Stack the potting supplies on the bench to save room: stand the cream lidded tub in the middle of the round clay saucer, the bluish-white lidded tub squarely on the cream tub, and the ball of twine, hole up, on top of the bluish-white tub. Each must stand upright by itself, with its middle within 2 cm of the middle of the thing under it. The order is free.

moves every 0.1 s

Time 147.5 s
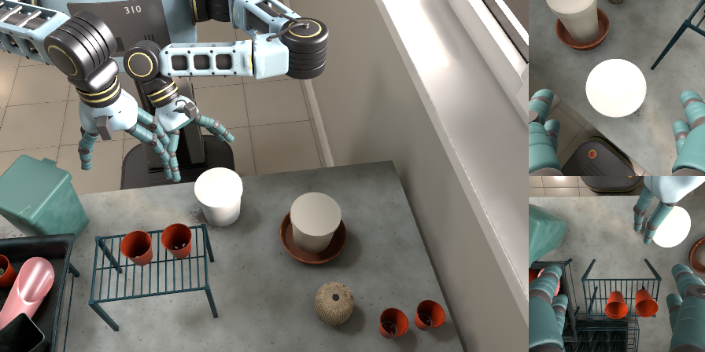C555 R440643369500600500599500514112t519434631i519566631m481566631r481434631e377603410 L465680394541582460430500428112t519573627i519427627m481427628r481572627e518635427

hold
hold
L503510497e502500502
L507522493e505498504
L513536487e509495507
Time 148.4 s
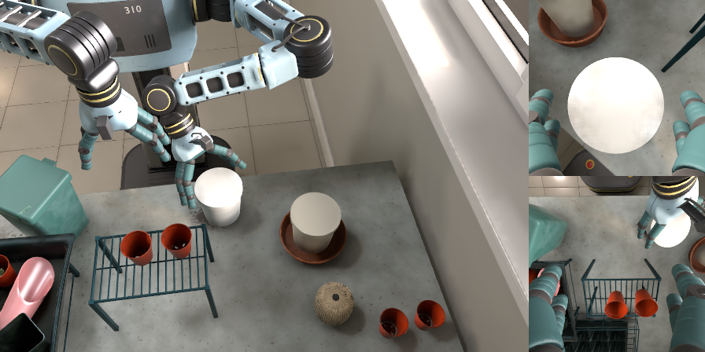C555 R441643369500600500599500514112t519434631i519566631m481566631r481434631e377603410 L472697388542582460430500428112t519573627i519427627m481427628r481572627e520636429

L509526492
L505516495
L503508498
hold
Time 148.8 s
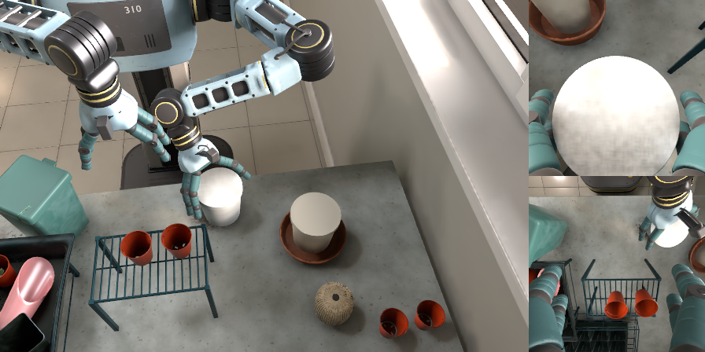C555 R441643369500600500599500514112t519434631i519566631m481566631r481434631e377603410 L474703386541582460430500428112t519573627i519427627m481427628r481572627e521638430

hold
L499500501
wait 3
Lt500489504i500513504m500513504r500490504
hold
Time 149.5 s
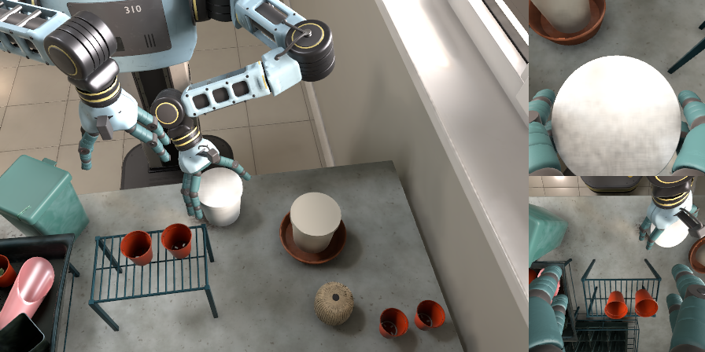C555 R440643369500600500599500514112t519434631i519566631m481566631r481434631e377603410 L474703386541582460430500428112t519568629i519432629m481432629r481569629e522639430

Lm500512503r500490503
Lt500497501i500503501m500513501r500488501
Lm500512500r500487501
Lm500511500r500487500
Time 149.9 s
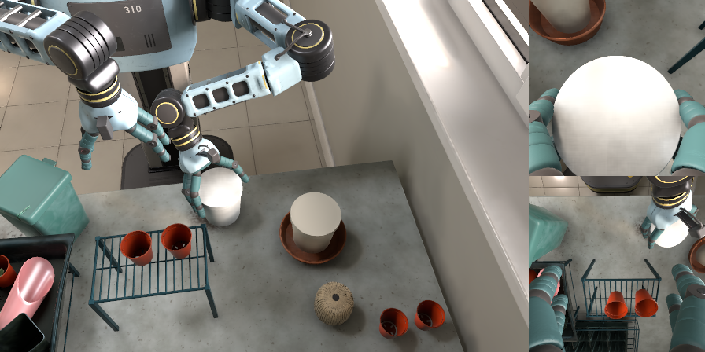C555 R440643369500600500599500514112t519434631i519566631m481566631r481434631e377603410 L474703386541582460430500428112t519564630i519435630m481447631r481555631e522639430

Lt500497501i500504502m500502500r500496501
Lt500490503i500515504m500506502r500493502
Lt500484504i500525505m500516502r500485502
Lt500480504i500531504m500524501r500477501
Lm500524500
Li500528504
Lr500478500
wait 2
L500489500
